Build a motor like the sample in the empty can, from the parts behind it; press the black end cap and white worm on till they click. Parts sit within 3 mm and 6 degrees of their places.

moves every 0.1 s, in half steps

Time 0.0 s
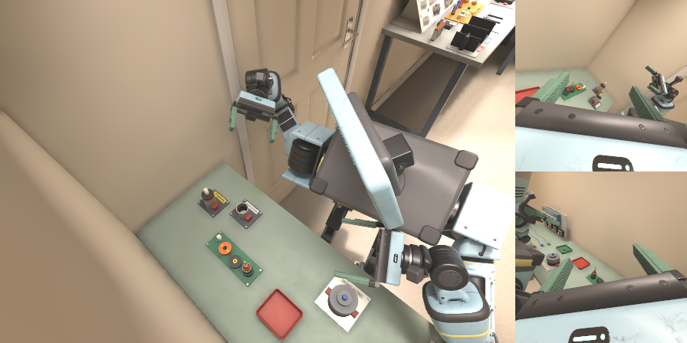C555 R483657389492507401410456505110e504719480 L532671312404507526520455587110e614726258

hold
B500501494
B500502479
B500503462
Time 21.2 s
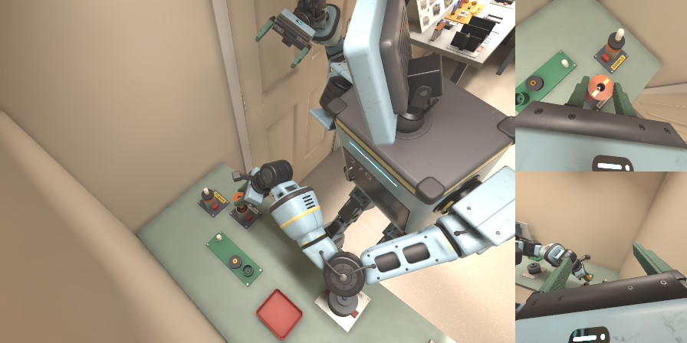C555 R501622433446506416423456546110e566680509 L466716373440579512520500598043e538692303

L498508501
L499516503
L501530502
L500540500
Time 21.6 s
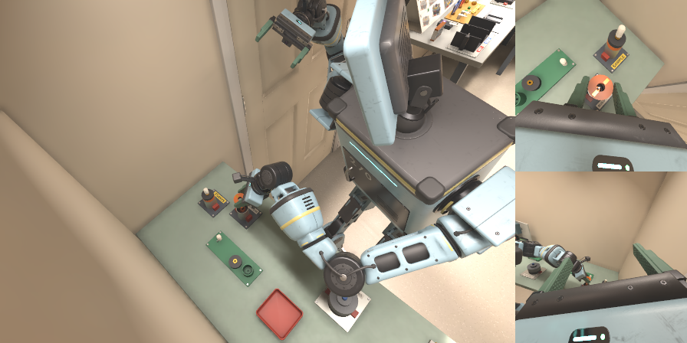C555 R501622433446506416423456546110e566680509 L466720373440579512520500598043e539694303

L497542499
L500536500
L500528500
L499524498
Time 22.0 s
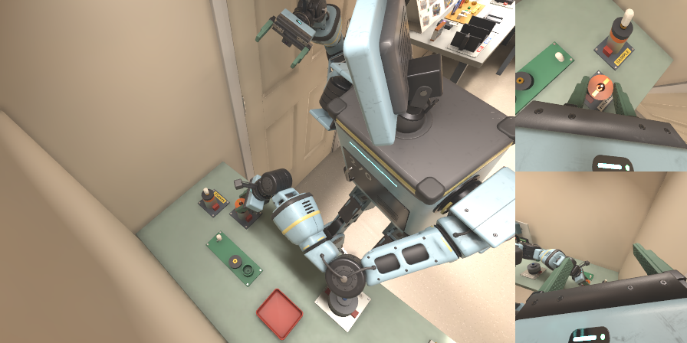C555 R501622433446506416423456546110e566680509 L466728373440579512520500598043e541698303

L500520500
L500514500
L500510500
L500510500
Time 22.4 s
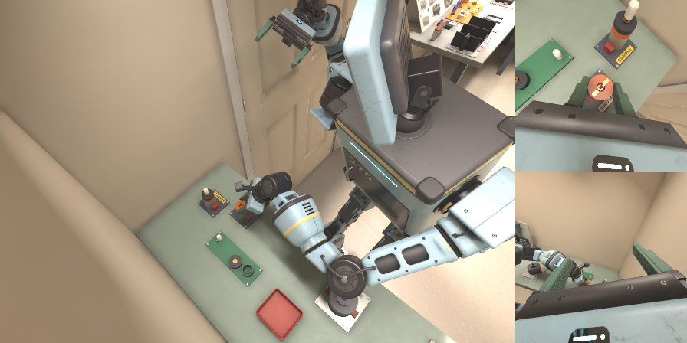C555 R501622433446506416423456546110e566680509 L466731373440579512520500598043e541699303

hold
hold
L500502500500500500510
L500502500500500500509
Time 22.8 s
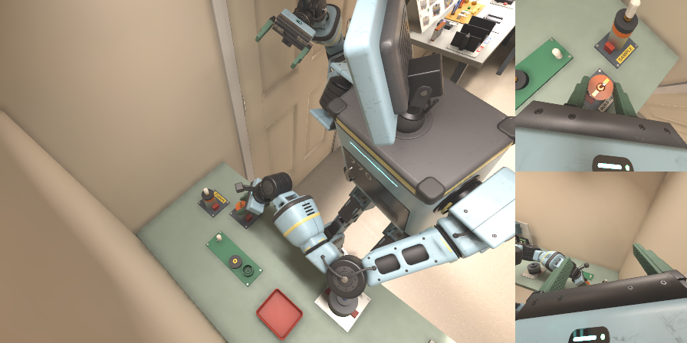C555 R501622433446506416423456546110e566680509 L466732373440579512520500598049e542699303

hold
L500498500
hold
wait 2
L500478500500500500503
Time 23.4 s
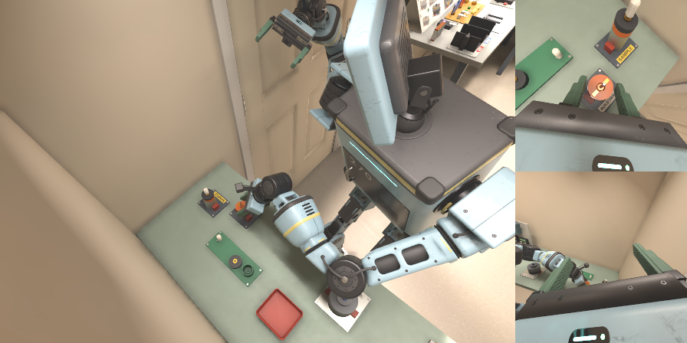C555 R501622433446506416423456546110e566680509 L466732373440579512520500598052e542699303

L499452498500500500504
L499430490
L498426475
L494450443
